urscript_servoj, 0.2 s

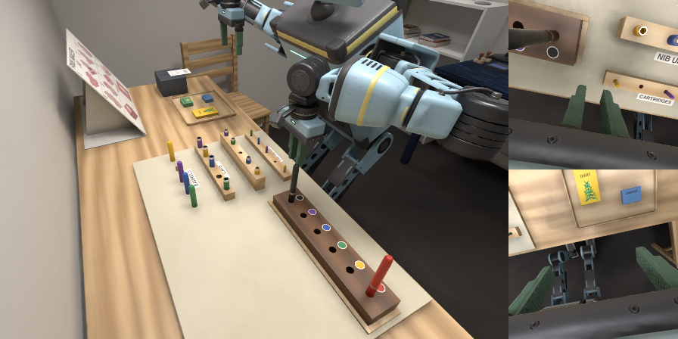R joints 150 52 -81 129 -56 102 -98, 340 -207 245, 0 0 -100, 0 -100 0, 110. L joints 138 67 -96 132 -80 92 -117, 386 285 109, 1 0 -100, -1 -100 0, 21. Torso joints 346. Base. Camera 759 741 534, -38 -68 -63, -88 47 2
servoj([2.6204, 0.9115, -1.4194, 2.2436, -0.9758, 1.7871, -1.7183]) # right
rq_move(0) # right
servoj([2.4079, 1.1763, -1.6829, 2.2975, -1.3898, 1.6106, -2.0375]) # left
rq_move(207) # left
set_torso([0.346])
set_base([0.000, 0.000, 0.0000])

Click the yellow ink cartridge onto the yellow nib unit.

servoj([2.3997, 1.0772, -1.7228, 2.3197, -1.4128, 1.5433, -1.9239]) # left
set_base([0.000, 0.000, 0.0001])
